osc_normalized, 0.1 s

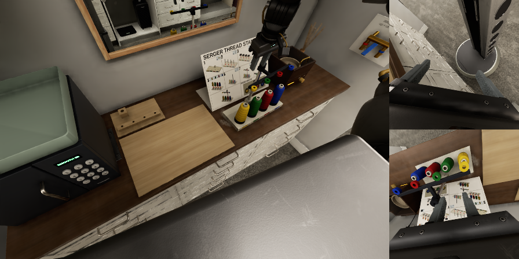R 546 -472 1218, 15 -9 -98, -9 99 -11, 39. L 122 201 910, -9 -66 -75, -57 65 -51, 110. Base. Head -22 57. Camera 113 -26 1621, 50 -20 -84, -37 -93 0

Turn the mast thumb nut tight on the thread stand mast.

[-0.047, 0.066, 0.007, -0.010, -0.039, -0.001, 0.29, 0.000, 0.000, 0.000, 0.000, 0.000, 0.000, -1.00, 0.000, 0.000, 0.000, 0.000, 0.000]
